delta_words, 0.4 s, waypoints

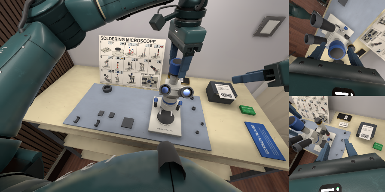R 289 190 259, -25 71 66, 93 0 36, 48. L 105 192 317, 1 100 1, -18 -1 98, 71. Base. Head 10 46. Camera 1346, 0 72 70, 100 0 0

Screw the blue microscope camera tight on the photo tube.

L left 2 up 29 near 1 B500500500 E499500
